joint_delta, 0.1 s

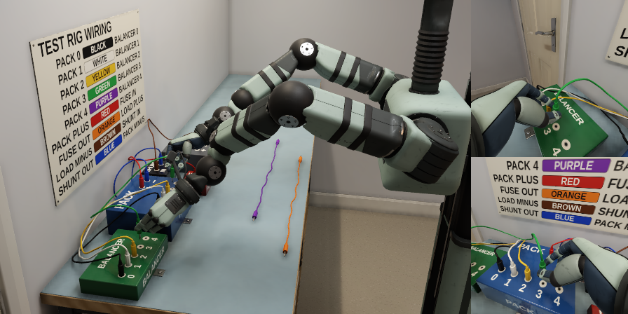R joints 115 4 33 75 -2 6 17, 668 57 134, 11 71 -70, 99 -8 6, 2, tips 12 28 104, 14 48 105, 5 38 54, -8 35 48. L joints 116 14 32 83 59 24 79, 670 292 100, 72 -7 -69, -9 -100 0, 1, tips 12 -30 105, 13 -50 106, 5 -37 55, -9 -35 49. Torso joints 685. Base. Camera 283 1175 678, 17 -90 -40, -98 -19 1

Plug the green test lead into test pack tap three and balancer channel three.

R495504502495493497501498t500506498i500494498m500500500r500500500 L496499499500499506504499t501493498i501507498m500500500r500501501 B500500500
